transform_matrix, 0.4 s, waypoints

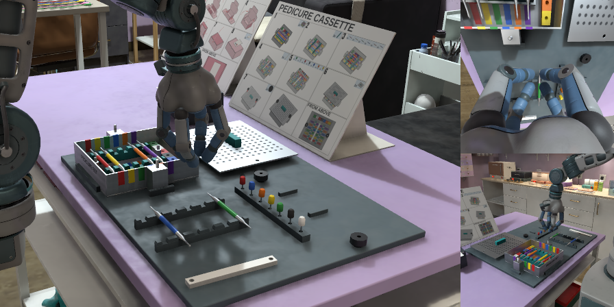R 464 -93 106, 14 1 -99, 71 -70 9, 20, tips 0 -19 158, 19 0 158, 0 19 157, -20 0 158. Base. Camera -19 -1006 544, 48 79 -39, 86 -51 2
matrix: 0.695 0.706 0.136 0.464 0.712 -0.703 0.006 -0.093 0.100 0.092 -0.991 0.106; gripper: 0.020; thumb: 0.000 -0.019 0.158; index: 0.019 0.000 0.158; middle: 0.000 0.019 0.157; ring: -0.020 0.000 0.158
base: 0.000 0.000 0.000

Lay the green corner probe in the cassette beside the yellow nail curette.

matrix: 0.705 0.709 0.022 0.480 0.709 -0.705 -0.004 -0.163 0.013 0.018 -1.000 0.077; index: 0.021 0.000 0.158; middle: 0.000 0.020 0.157; ring: -0.019 0.000 0.158
base: 0.000 0.000 0.001
